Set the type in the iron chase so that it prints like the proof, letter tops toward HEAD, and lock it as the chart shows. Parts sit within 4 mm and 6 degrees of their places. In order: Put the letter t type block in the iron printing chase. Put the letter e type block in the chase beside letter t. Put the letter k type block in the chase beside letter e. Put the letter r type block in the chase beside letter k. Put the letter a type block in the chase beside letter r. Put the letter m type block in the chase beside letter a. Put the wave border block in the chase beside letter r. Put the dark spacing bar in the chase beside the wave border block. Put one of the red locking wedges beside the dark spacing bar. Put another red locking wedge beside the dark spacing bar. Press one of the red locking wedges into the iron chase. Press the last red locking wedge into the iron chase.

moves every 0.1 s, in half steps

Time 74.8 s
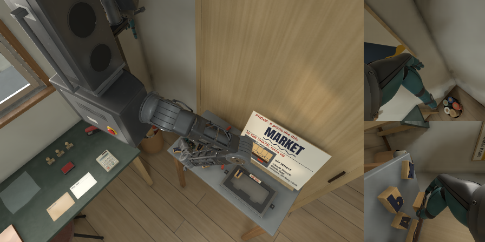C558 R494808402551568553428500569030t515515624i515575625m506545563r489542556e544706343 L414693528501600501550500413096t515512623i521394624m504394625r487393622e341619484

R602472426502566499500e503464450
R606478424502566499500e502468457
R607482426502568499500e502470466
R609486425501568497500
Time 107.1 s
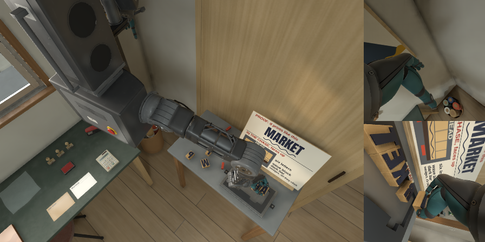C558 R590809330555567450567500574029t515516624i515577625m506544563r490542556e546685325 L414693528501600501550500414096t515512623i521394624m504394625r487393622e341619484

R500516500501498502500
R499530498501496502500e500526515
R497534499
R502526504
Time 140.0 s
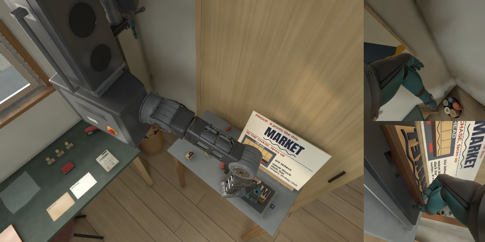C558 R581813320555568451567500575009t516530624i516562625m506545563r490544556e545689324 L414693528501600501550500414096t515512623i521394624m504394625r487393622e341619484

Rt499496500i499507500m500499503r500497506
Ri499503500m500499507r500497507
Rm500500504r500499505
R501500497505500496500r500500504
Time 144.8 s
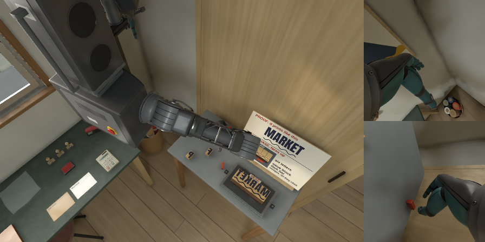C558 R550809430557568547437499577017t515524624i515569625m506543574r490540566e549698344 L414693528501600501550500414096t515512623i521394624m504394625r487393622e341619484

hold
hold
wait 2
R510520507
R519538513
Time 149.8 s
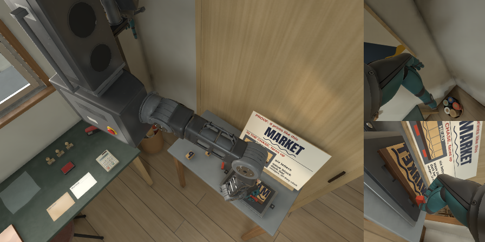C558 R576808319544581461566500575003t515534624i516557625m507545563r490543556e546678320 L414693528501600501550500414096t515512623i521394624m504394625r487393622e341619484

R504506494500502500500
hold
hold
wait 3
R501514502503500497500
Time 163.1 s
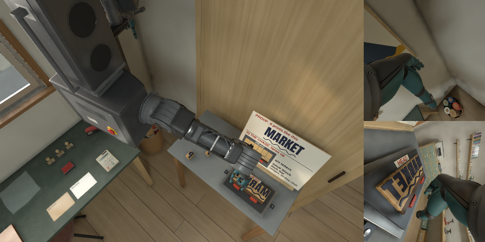C558 R555808337465579450577494436035t514512624i515581625m507544574r490540566e545694329 L414693528501600501550500414096t515512623i521394624m504394625r487393622e341619483

R491492500520488458500
R491494500520490462500
R494498501517492470500
R496500500511496477500
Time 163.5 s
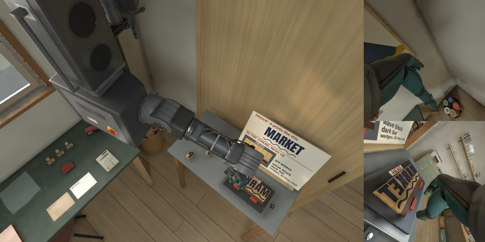C558 R554807337491592461578482440035t514512624i515581625m507544574r490540566e545690325 L414693527501600501550500414096t515512623i521394624m504394625r487393622e341619484

R498500501506498489500
R498500501
hold
hold
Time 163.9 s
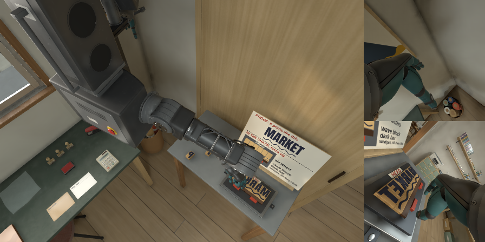C558 R554807338496593463577480440035t514512624i515581625m507544574r490540566e545690325 L414693528501600501550500414096t515512623i521394624m504394625r487393622e341619484

Rt501500500i500501500
Rt516508501i501511500m499500506r500500502
Rt542528494i503528495m498510532r500499516
Rt552550478i507550481m497553551r497525547
Rt536566461i509547475m498597528r493576547
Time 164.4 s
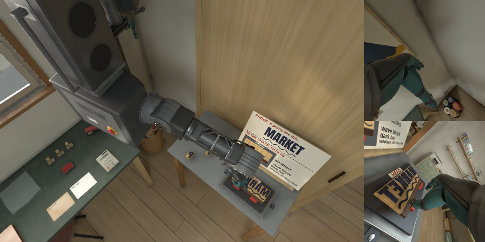C558 R554807338496593463577480440032t556538619i518612620m504556610r490541588e545690325 L414693528501600501550500414096t515512623i521394624m504394625r487393622e341619484

Rt497568454i508526483m500596493r493597516
Rt484544470i505509492r496578482
Rt488517488i502505494m501511492r499527486
Rt499498503i497494506m500492506r500505495
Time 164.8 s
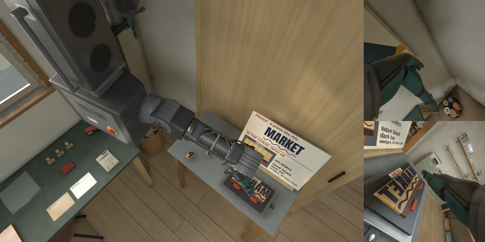C558 R554807338496593463577480440027t559603575i526640601m504650606r483640603e545690325 L414693528501600501550500414096t515512623i521394624m504394625r487393622e341619484

Rt498485511i491464524m499456520r501481512
Rt488472513i491430528m500414501r504432512
Rt476461507i495425516m502411464r506407478
Rt469459495i500445501m503445451r506428453
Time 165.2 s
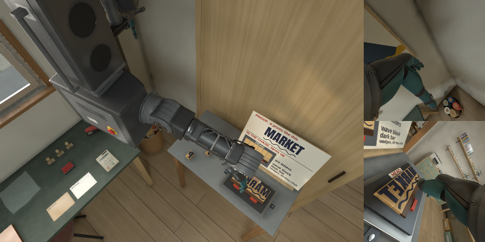C558 R554807338496593463577480440000t546576589i516576629m504560609r487568614e545690325 L414693528501600501550500414096t515512623i521394624m504394625r487393622e341619484

Ri501474496m502483468r503472454
Rt487483496i500490498
Rt493494498m500499495r500500492
R500502500t497498498i500496499r500500497
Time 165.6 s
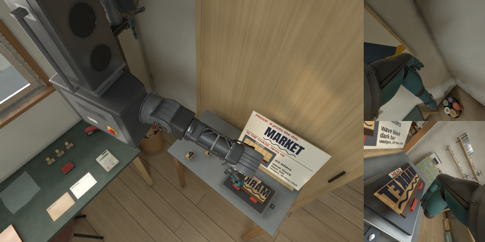C558 R554807338496593463577480440000t523546582i517550625m506543577r490540567e545690325 L414693528501600501550500414096t515512623i521394624m504394625r487393622e341619484

R502516499t498498498
R501530497t499499499e496524511
R499532498500498500500e497524512
R501524502
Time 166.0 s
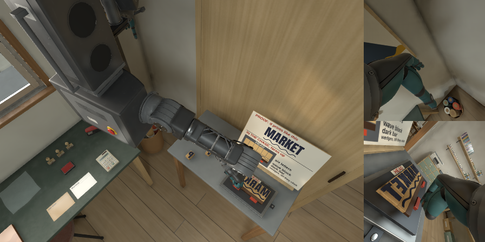C558 R554812337496593463578480440000t521544580i517548625m506543574r490540566e545693327 L414693528501600501550500414096t515512623i521394624m504394625r487393622e341619484

R500520500
R500518500
R498524501
R496528502
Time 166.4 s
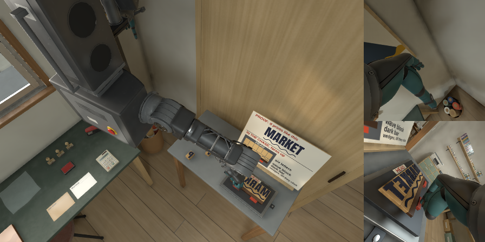C558 R555814337497592462578478441000t521544580i518545624m506543574r490540566e544695327 L415693527501600501550500414096t515512623i521394624m504394625r487393622e341619484

R495528504503500501500i499503501
R494526505i499505502
R494518505i499506502
R495506504i499506502
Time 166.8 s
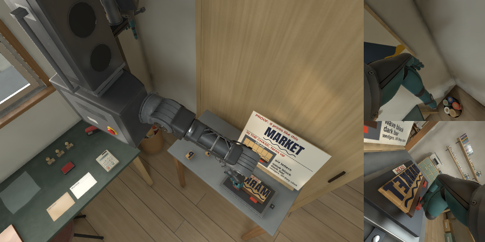C558 R555814337497593462578478441000t521544580i518546624m506543574r490540566e544696327 L415693527501600501550500413096t515512623i521394624m504394625r487393622e341619484

R496492502
R502480499i499505501
R517474485i500501500
R534476469i500499500
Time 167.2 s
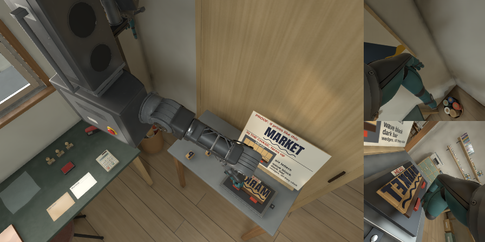C558 R556811337497593463578479441000t521544580i517548625m506543574r490540566e545692326 L414693528501600501550500414096t515512623i521394624m504394625r487393622e341619483

R555486448
R572494436i500501500
R576498432
R566502438
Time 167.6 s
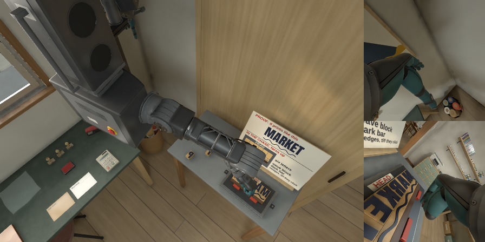C558 R569809325497593463578479440000t521544580i517548624m506543574r490540566e546685324 L414693528501600501550500414096t515512623i521394624m504394625r487393622e341619483

R543510460i500498500
R522518481
R506522495
R501522497i500501500
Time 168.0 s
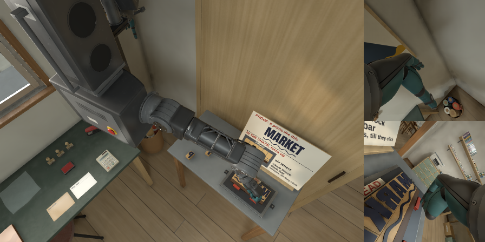C558 R575812319496593463578479440000t521544580i517546624m506543574r490540566e546687324 L414693528501600501550500414096t515512623i521394624m504394625r487393622e341619483

R500520500
R498520501
R497524503i499503502
R495528504i499505502
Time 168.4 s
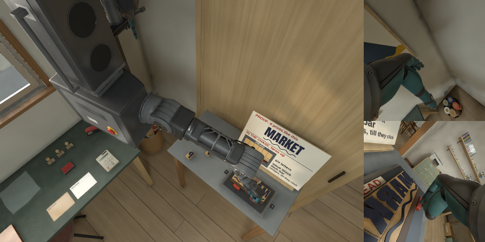C558 R576814318497592462577478441000t521544580i518543622m506543574r490540566e545689324 L415693527501600501550500414096t515512623i521394624m504394625r487393622e341619484

R494528507i499505502
R493526508i499505502
R494516507
R494506507i499505502
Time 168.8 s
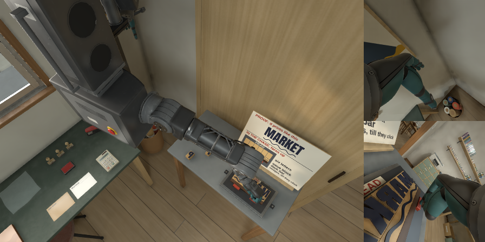C558 R576814319497593462578478441000t521543580i518543623m506543574r490540566e545689324 L415693527501600501550500413096t515512623i521394624m504394625r487393622e341619484

R495492504i499507502
R497478503i499507502
R498456496i499504501
R495440494i500502501
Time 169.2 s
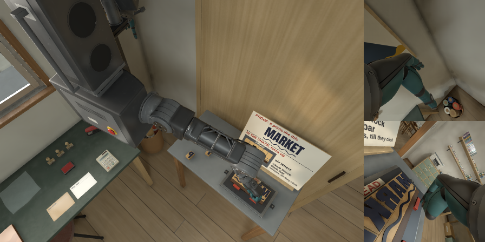C558 R575809319497593463578479441000t521544580i517547624m506543574r490540566e546684323 L414693528501600501550500414096t515512623i521394624m504394625r487393622e341619483

R486422484
R475410474i500501500
R464406460i500499500
R455412450
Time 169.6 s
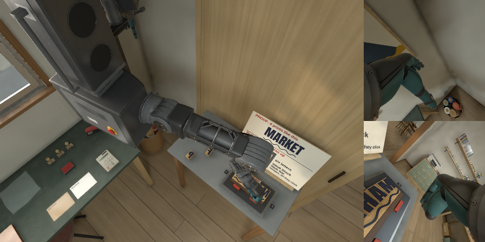C558 R570792314497593463578479441000t521544580i517548625m506543574r490540566e548665322 L414693528501600501550500414096t515512623i521394624m504394625r487393622e341619483

R457432454
R467452462
R482476480
hold
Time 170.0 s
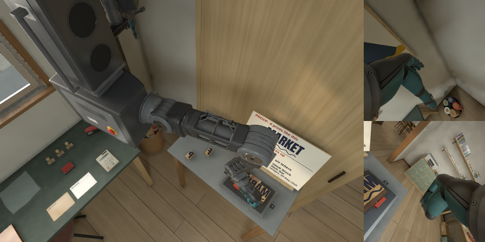C558 R564781306497593463578479440000t521544580i517548625m506543574r490540566e547653322 L414693527501600501550500414096t515512623i521394624m504394625r487393622e341619484

R498500501
hold
hold
Rt499500508i499509502m500500504r500500501
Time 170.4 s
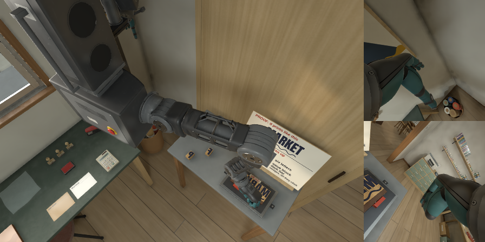C558 R563781306496593463578479440000t521544581i517548625m506543574r490540566e547653322 L414693528501600501550500414096t515512623i521394624m504394625r487393622e341619484

Rt498492529i499528505m499503521r500498513
Rt496468542i501540503m498525542r498511539
Rt495449533i503545498m498549544r497547553
Rt497455514i505532495m499557527r497564539
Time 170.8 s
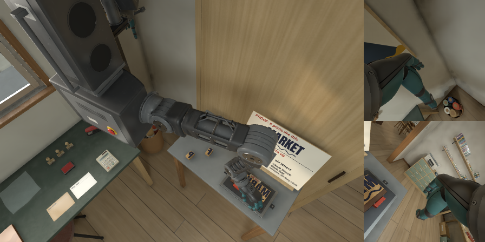C558 R564781306496593463578479440067t516505626i519596627m504578623r487566618e547653322 L414693528501600501550500414096t515512623i521394624m504394625r487393622e341619484

Rt498473499i503517496m500534508r500547515
Rt499489497m500518500r501525499
Rr500511498
Rt500498500
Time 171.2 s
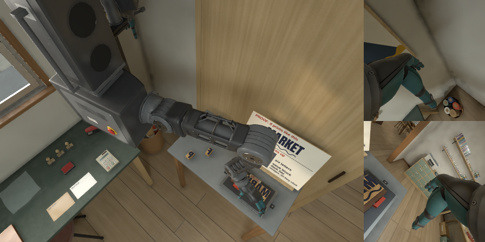C558 R564781306497593463578479440096t515488623i521606624m504605625r488606622e547653322 L414693528501600501550500414096t515512623i521394624m504394625r487393622e341619484

hold
Rm500501500
hold
hold
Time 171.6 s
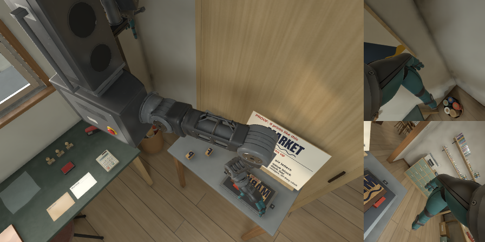C558 R564781306496593463578479440096t515488623i521606624m504606625r487607622e547653322 L414693528501600501550500414096t515512623i521394624m504394625r487393622e341619484

hold
hold
hold
hold
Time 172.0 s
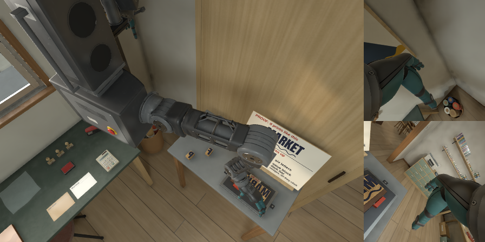C558 R564781306496593463578479440096t515488623i521606624m504606625r487607622e547653322 L414693528501600501550500414096t515512623i521394624m504394625r487393622e341619484

hold
hold
hold
hold
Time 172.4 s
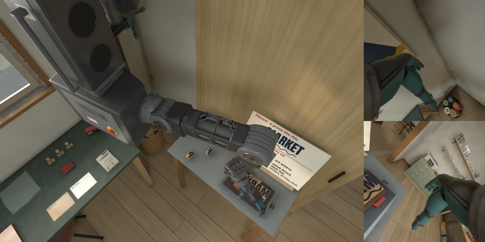C558 R564781306497593463578479440096t515488623i521606624m504606625r487607622e547653322 L414693528501600501550500414096t515512623i521394624m504394625r487393622e341619484

done
